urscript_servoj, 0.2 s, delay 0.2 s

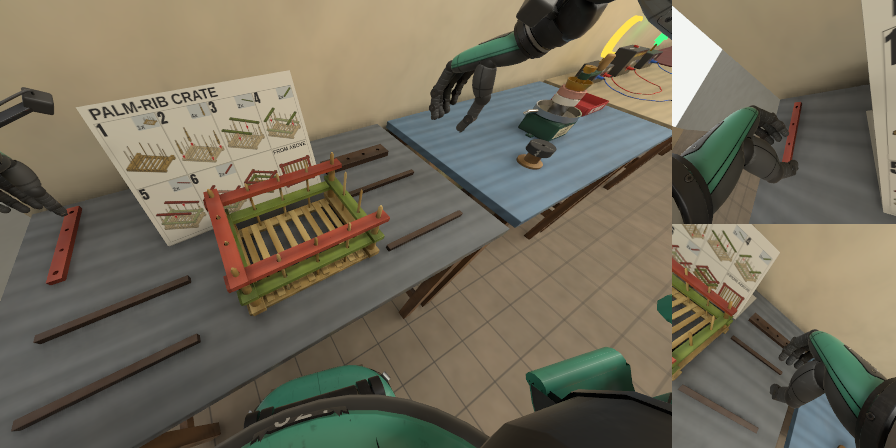R joints 87 81 -58 110 90 -74 9, 490 -330 266, 0 0 -100, 94 34 0, 40, tips 15 19 124, 21 74 125, 4 75 126, -13 75 122, -27 76 110. L joints 98 74 -90 104 53 -85 82, 534 421 148, 0 0 -100, -64 -77 -1, 41, tips 15 -19 125, 21 -75 125, 4 -74 125, -12 -75 122, -28 -77 109. Torso joints 239. Base. Head -14 44. Camera 135 -19 465, 60 -17 -78, -23 -97 3
servoj([1.5221, 1.4199, -1.0127, 1.9246, 1.5793, -1.2992, 0.1645]) # right
rq_move(148) # right
set_thumb([0.015, 0.019, 0.124]) # right
set_index([0.021, 0.074, 0.125]) # right
set_middle([0.004, 0.075, 0.126]) # right
set_ring([-0.013, 0.075, 0.122]) # right
set_little([-0.027, 0.076, 0.110]) # right
servoj([1.7062, 1.2829, -1.5627, 1.8226, 0.9306, -1.4868, 1.4388]) # left
rq_move(147) # left
set_thumb([0.015, -0.019, 0.125]) # left
set_index([0.021, -0.075, 0.125]) # left
set_middle([0.004, -0.074, 0.125]) # left
set_ring([-0.012, -0.075, 0.122]) # left
set_little([-0.028, -0.077, 0.109]) # left
set_torso([0.239])
set_base([0.000, 0.000, 0.0000])
set_head([-0.2366, 0.7724])

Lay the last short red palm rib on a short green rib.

servoj([1.5219, 1.4194, -1.0129, 1.9235, 1.5797, -1.2992, 0.1638]) # right
rq_move(149) # right
set_index([0.021, 0.073, 0.125]) # right
set_little([-0.027, 0.077, 0.110]) # right
servoj([1.6776, 1.1790, -1.5508, 1.5903, 0.9114, -1.5737, 1.5904]) # left
rq_move(148) # left
set_thumb([0.015, -0.018, 0.125]) # left
set_base([0.000, 0.000, 0.0002])
